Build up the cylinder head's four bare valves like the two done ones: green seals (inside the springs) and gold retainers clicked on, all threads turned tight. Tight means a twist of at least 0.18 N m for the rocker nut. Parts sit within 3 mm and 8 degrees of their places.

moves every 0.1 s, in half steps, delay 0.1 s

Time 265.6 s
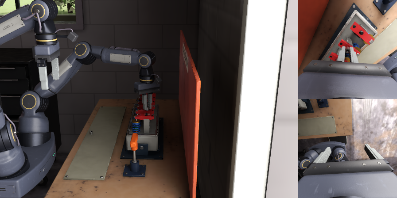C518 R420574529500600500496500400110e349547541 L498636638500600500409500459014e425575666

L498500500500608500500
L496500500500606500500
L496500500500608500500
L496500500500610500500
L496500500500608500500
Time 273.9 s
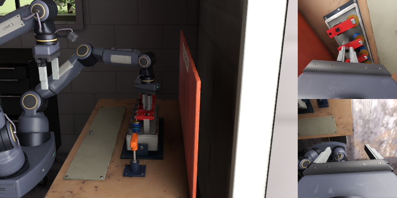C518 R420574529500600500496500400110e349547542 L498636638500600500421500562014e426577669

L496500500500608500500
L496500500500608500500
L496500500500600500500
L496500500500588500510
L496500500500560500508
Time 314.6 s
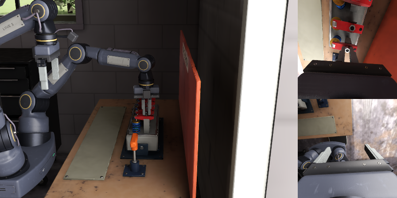C518 R420574529500600500496500400110e349547542 L497636621500600500600500496014e423571645

L498500502500608500500e511510523
L498500502500614500500
L498500502500612500500
L498500502500610500500
L498500502500610500500
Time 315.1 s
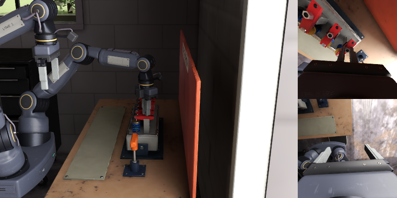C518 R420574529500600500496500400110e349547541 L497636621500600500552500414014e424572650

L498500502500612500500
L498500500500612500500
L498500500500610500500
L498500500500614500500
L498500500500612500500
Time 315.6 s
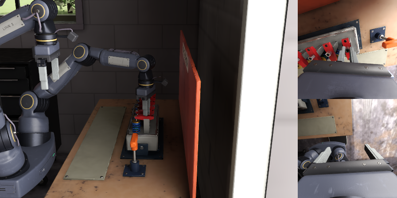C518 R420574529500600500496500400110e349547541 L497636622500600500454500411014e426574654

L498500500500614500500
L498500500500612500500
L498500500502610500500
L498498500500468500500
hold
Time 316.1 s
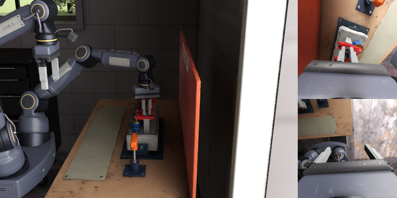C518 R420574529500600500496500400110e349547541 L497636622500600500401500484014e427576657

hold
hold
hold
L498498500500514500500
L498498500500526500500
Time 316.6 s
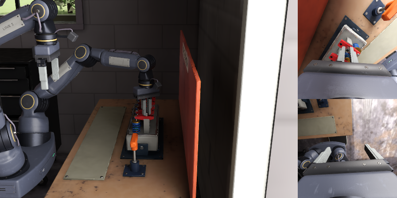C518 R420574529500600500496500400110e349547541 L497636622500600500412500452014e427576656

L498498500500522500500
hold
hold
L498498502500504500510
L498498502500504500509
hold
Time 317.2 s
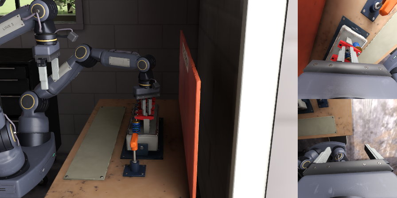C518 R420574529500600500496500400110e349547541 L497636621500600500408500462014e427576656

hold
L496496500
L496486500
L496472500500500500540
L492452501500500500540
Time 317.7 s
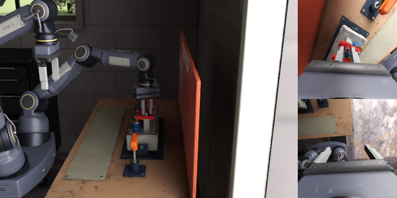C518 R420574529500600500496500400110e349547541 L497635622500600500407500463023e427576656

L486436500500500498540
L468430501500500498540
L450432503500500500540
L434442505500500502540
L424456504500500500539
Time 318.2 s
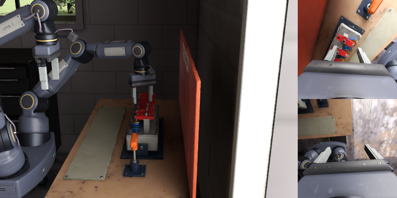C518 R420574529500600500496500400110e349547541 L491620622501600500407500463071e421570657

L416468505500500500500
L414476505
L424486504
L438492503
L458494503
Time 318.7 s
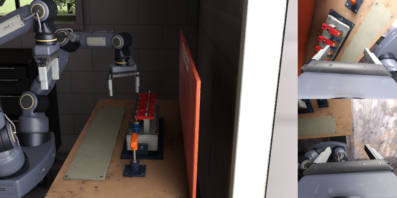C518 R419574529500600500496500400110e349547541 L471612623501600500407501463110e405558665

L474496503
L488498501
L494498501
hold
hold
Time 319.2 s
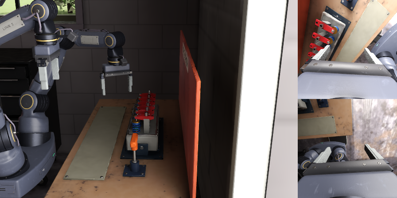C518 R420574529500600500496500400110e349547541 L465611623500600500407500463110e400556667

hold
hold
hold
hold
hold
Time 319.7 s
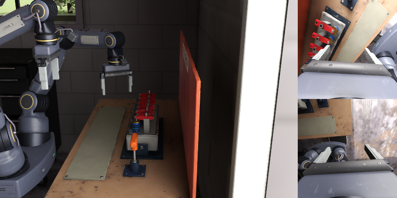C518 R420574529500600500496500400110e349547541 L465611623500600500407500463110e400556667

hold
hold
hold
hold
hold
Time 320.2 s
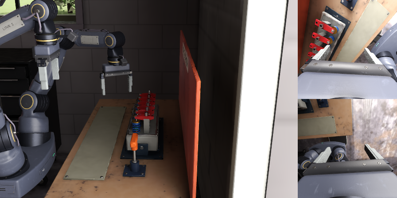C518 R420574529500600500496500400110e349547541 L465611623500600500407500463110e400556667

done
